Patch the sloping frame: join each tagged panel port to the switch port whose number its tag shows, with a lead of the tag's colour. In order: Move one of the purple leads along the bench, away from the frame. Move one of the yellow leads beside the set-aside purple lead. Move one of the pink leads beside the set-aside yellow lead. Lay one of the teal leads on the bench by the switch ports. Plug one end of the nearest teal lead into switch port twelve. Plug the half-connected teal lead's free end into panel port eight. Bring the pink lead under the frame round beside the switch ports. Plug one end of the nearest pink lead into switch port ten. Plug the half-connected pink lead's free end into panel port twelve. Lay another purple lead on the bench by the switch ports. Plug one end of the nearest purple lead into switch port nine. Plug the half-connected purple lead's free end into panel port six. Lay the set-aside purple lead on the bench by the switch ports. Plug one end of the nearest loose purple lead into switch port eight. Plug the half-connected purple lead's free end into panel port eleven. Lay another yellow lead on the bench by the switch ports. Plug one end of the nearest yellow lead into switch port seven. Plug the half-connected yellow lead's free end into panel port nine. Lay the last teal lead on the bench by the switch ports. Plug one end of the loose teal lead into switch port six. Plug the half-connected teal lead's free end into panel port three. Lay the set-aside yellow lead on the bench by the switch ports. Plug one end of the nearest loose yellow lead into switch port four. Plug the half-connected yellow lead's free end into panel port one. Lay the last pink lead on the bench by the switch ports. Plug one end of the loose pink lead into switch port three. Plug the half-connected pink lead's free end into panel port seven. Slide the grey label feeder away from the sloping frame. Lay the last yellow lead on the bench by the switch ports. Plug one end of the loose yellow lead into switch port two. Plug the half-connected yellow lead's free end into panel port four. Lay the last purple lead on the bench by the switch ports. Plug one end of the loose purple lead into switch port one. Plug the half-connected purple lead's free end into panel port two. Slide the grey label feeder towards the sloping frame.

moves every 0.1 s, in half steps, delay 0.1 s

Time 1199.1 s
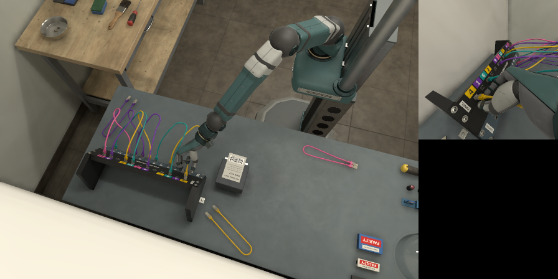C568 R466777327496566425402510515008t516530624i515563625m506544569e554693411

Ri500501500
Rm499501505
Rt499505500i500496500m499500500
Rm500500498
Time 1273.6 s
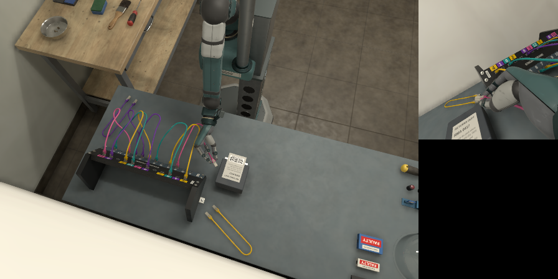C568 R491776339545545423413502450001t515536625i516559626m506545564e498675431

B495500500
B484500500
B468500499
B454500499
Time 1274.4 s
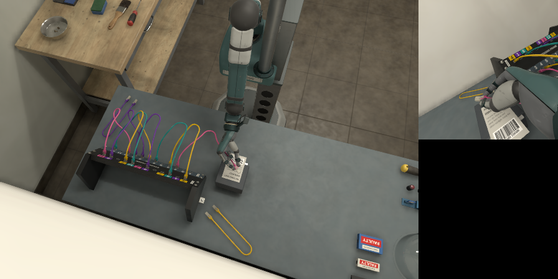C568 R514776332545545423413502451001t514536625i516559626m506545564e521675424

B460500499
B475500499
hold
hold
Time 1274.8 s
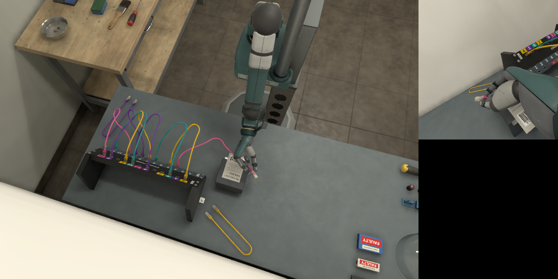C568 R531776326544545423413502451001t514536625i516559626m506545564e537675418

hold
Rt503509497
hold
hold
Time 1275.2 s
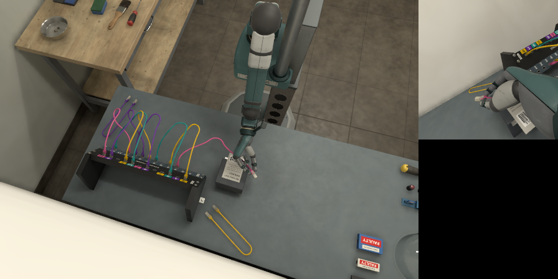C568 R530776326545545423413502451001t515536625i516559626m506545564e537675418

hold
hold
R486498507500504500500
R467498514500506500500
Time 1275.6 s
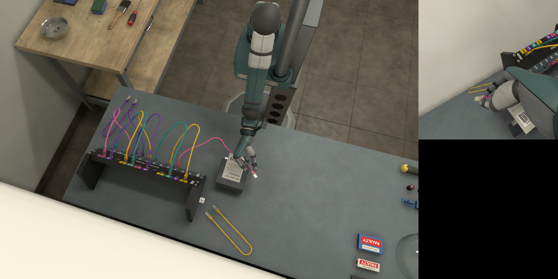C568 R530776327544545423413502451001t515536625i516559626m506545564e537675418

R448496520500510500500
R432496525500514500500
R421494529500516500500
R413494530500518500500
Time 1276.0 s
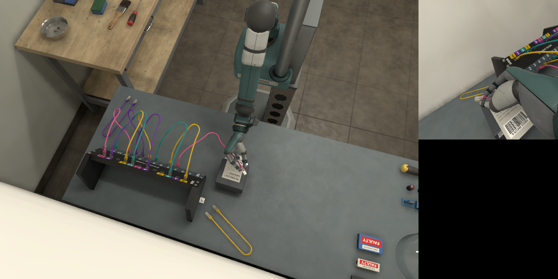C568 R520776330539545420410502457001t515536625i516559626m506545564e534674420

R411494531500518500500
R412494533500518500500
R417494530501516502500
R425494529501516502500
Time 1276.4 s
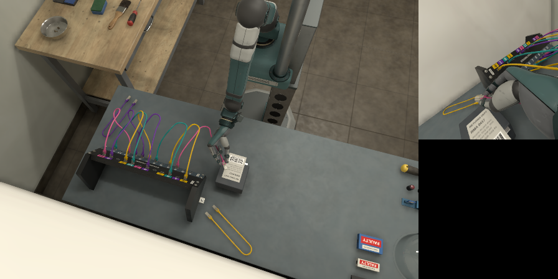C568 R500774337528545415405502470001t515536625i516559626m506545564e527673424

R440496522500512500500
R457496516500510500500
R476498509
hold
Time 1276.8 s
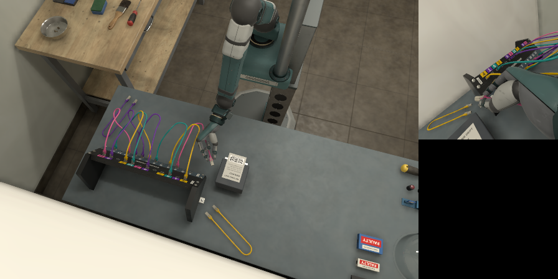C568 R489773340521545413403502477001t515536625i516559626m506545564e522672426

hold
hold
B496500500
B486500500
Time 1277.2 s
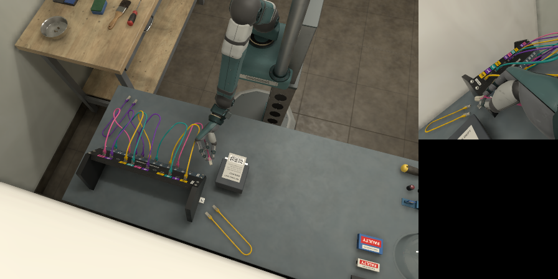C568 R488773340520545413403501478001t516536625i516559626m506545564e522672427

Rt500509498 B471500500
B456500500
B445500501
B440500501
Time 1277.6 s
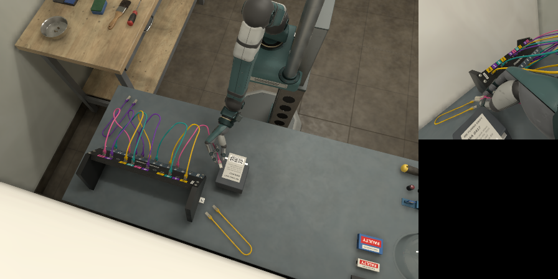C568 R498773337521545413403502478001t515536625i516559626m506545564e532672423

B440500501
B446500500
B455500500
B468500500
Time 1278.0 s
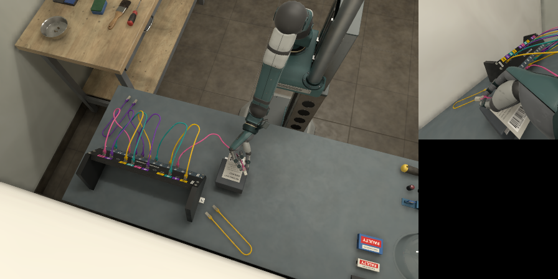C568 R524773329521546413403501478001t514536625i516559626m506545564e555672416

B483500500
Rt503510497
hold
hold
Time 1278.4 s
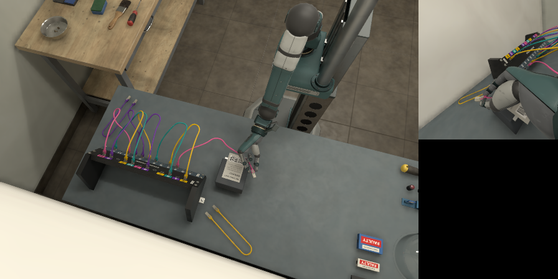C568 R530773327521546413403501478001t514536625i516559626m506545564e564672413

hold
hold
hold
R488494508500502500500
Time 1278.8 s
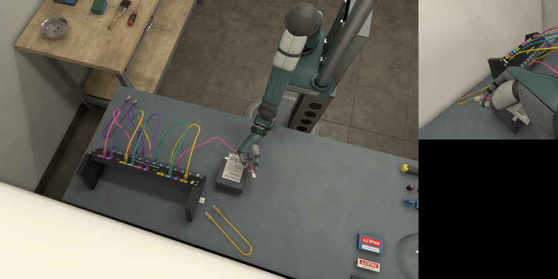C568 R530773327521545413403501478001t515536625i516559626m506545564e564672413

R475486516498506501500
R457476527497510499500
R444468535497514499500
R435464540497516499500
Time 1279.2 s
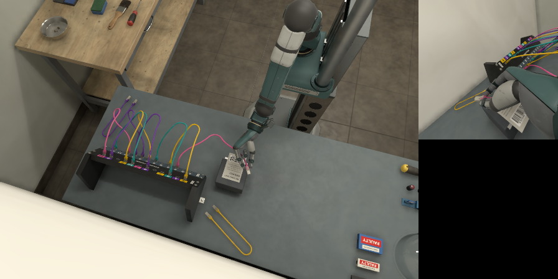C568 R525771330517545412402501481001t515536625i516559626m506545564e562670416

R431462541497516499500
R429462542497518499500
R427462543496518500500
R425466542496518502500
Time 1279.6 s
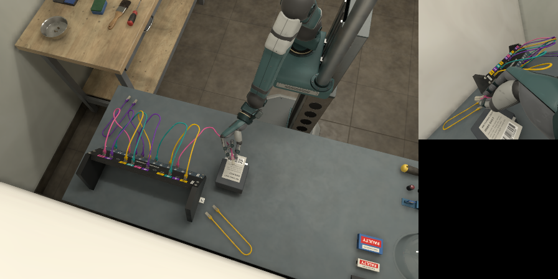C568 R509762339506542410400502494001t515536625i516559626m506545564e561666423

R421472539498516501500
R421478535498516501500
R420480531497516499500
R418488528497516499500
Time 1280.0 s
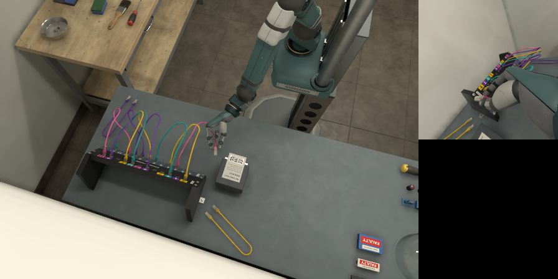C568 R495757345497541409400502504001t515536625i516559626m506545564e558664429

R419492525498514501500
R420496522498514501500i501489496
R418494523498514501500t501509497
R418494523498512501500
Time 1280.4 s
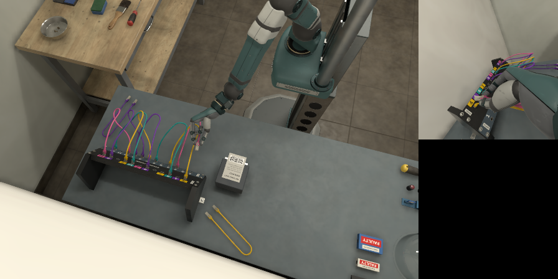C568 R476755350487539409401502515001t515536625i516559626m506545564e552666430

R420496522498512501500i501490497
R419498516502510499500
R418498510504510498500
R419498503507508497500t501511497i502489497
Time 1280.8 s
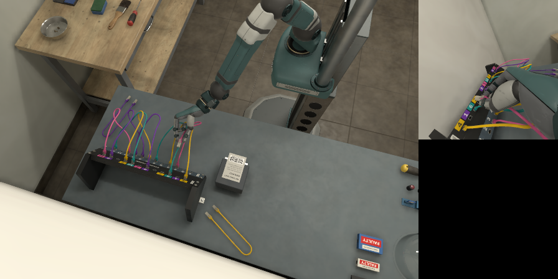C568 R460754353480539410403502523001t515536625i516559626m506545564e546670431

R422502495511504495500t501512497i502487496
R428502488516502492500t501514496i502486495m500500499
R432502481517500490500t501516495i502484494
R434504478517500490500t501517494i503483494
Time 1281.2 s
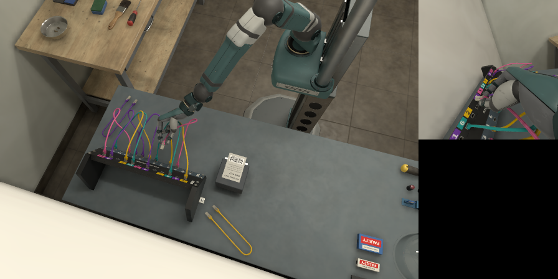C568 R446755351479546414403504526001t515536625i516558626m506545564e540675429

R433506476517498490500t501519493i503482493
R433506476517498490500
R433504476517498490500
R435506475517496490500
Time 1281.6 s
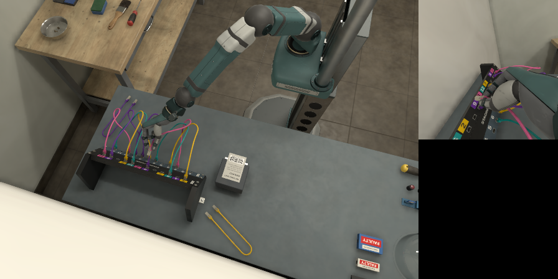C568 R431757345485560421404509525000t515536625i516558626m506545563e533684426

R439512478515496491500
R454526486513498494500
R470534497507498497500
R486536504504500498500
